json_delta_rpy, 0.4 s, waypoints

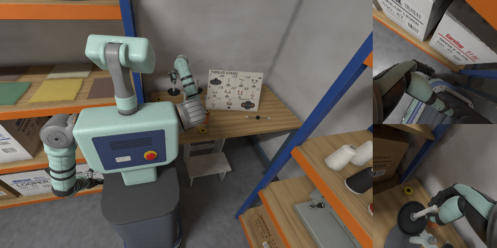R 569 -250 1022, 0 -1 -100, 98 18 0, 12, tips 12 27 104, 20 50 105, 6 52 105. L 195 261 505, 7 -90 -43, -42 -42 81, 81, tips 13 10 103, 18 -89 104, 3 -89 105. Base. Camera -460 -78 1657, 68 -19 -70, -21 -98 6

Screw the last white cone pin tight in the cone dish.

{"right": {"position": {"x": 0.8, "y": 0.3, "z": 0.3}, "rotation": {"roll": 0.8, "pitch": -0.5, "yaw": 10.5}, "grip": 0.23, "thumb": {"thumb_x": 1.0, "thumb_y": -1.7, "thumb_z": 0.0}, "index": {"index_x": 0.0, "index_y": 4.4, "index_z": 0.0}, "middle": {"middle_x": 0.0, "middle_y": 3.1, "middle_z": 0.0}}, "left": {"position": {"x": 0.3, "y": 0.5, "z": -0.4}}}
